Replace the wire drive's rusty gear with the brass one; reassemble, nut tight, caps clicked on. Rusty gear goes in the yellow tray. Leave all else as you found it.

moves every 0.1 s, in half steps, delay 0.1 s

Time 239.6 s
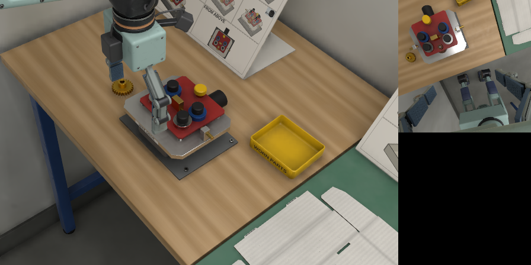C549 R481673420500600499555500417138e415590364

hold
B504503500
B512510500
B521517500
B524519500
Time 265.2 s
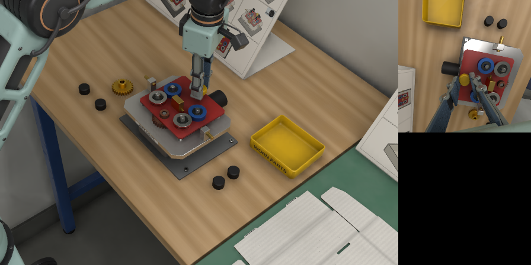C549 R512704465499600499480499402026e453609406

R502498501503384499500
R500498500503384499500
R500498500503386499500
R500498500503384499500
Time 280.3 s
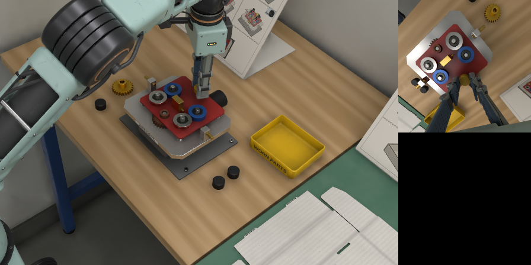C549 R512704465500600499476501597026e470614391

hold
hold
R498502499500504500500
R498502499500540500500
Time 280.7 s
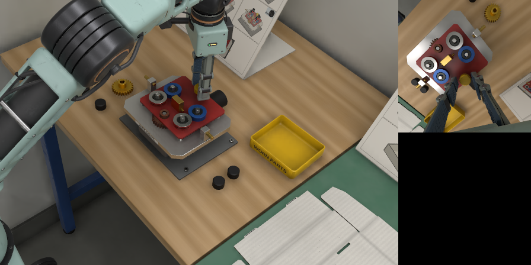C549 R512703465500600500476500597036e470614390

R500500500500584500500
R499500502499608502500
R499500502499614502500
R502500501499616502500
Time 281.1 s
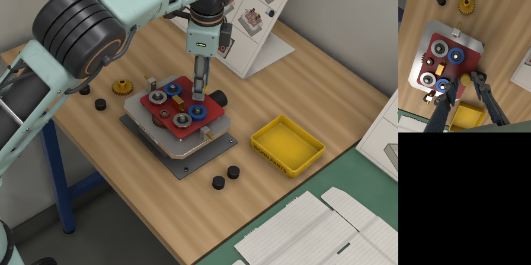C549 R512704465500600500538500593036e465612394

R500498500500618500500e483492514
R500500500500614500500
R500500500499614502500
R499500502499614502500
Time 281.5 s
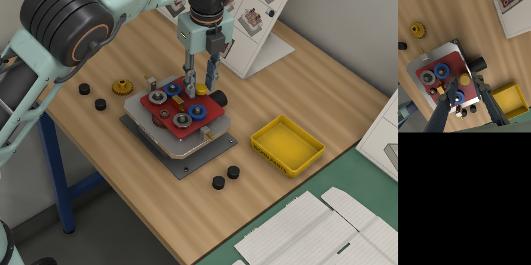C549 R512704465500600500596500529036e461610397

R500500500500614500500
R500500500500616500500
R500500500501614503500
R500500500501614503500
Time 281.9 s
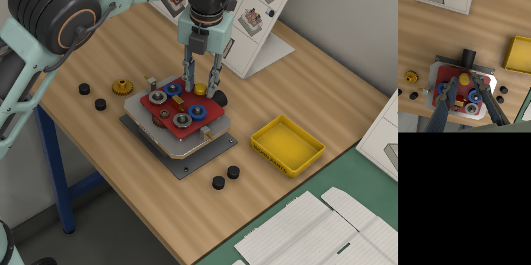C549 R512704465500600500584500445036e457609401

R500500500500614500500
R499500502500614500500
R500500500500616500500
R501500498499616502500
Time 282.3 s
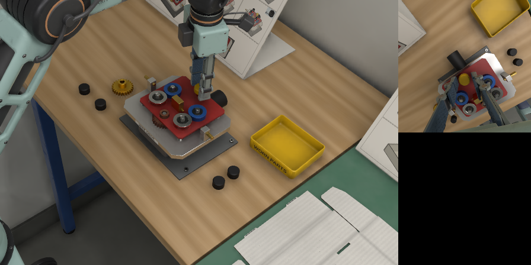C549 R512703465500600500512500401036e453608405

R500500500499616502500
R499500502500614500500
R500500500500614500500
R500500500502616501500
